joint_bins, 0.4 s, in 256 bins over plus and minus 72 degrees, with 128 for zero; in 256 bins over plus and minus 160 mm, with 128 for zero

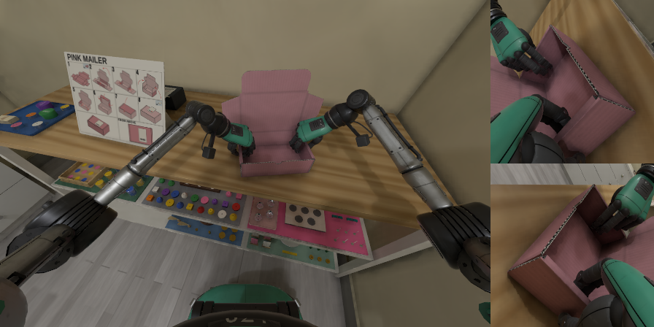R joints 50 36 -28 81 77 -85 -80, 572 -205 31, 28 -2 -96, -8 100 -5, 10, tips 17 35 124, 23 59 124, 6 61 124, -10 44 54, -22 42 51. L joints 54 24 -46 91 62 -71 -46, 549 16 29, 29 4 -96, -8 100 2, 11, tips 15 -32 123, 23 -59 124, 7 -58 124, -10 -44 54, -22 -41 51. Torso joints 241. Base. Head 0 41. Camera 134 2 441, 66 0 -75, 0 -100 0

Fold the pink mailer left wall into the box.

130 129 130 132 131 124 131 24 128 128 128 128 128 128 128 128 128 128 128 128 128 128 128 129 129 131 132 132 125 129 25 128 128 128 128 128 128 128 128 128 128 128 128 128 128 128 128 128 128 128 128 128
